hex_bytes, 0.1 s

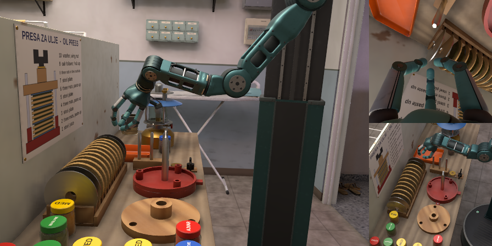R -215 229 1084, -52 86 0, -1 -1 -100, 18, tips 0 -17 152, 15 9 153, -15 9 153. Base. Camera 374, 1 20 98, 100 -4 0

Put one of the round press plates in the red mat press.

8227FF836800800800E0C800800800800800800800800800800800800
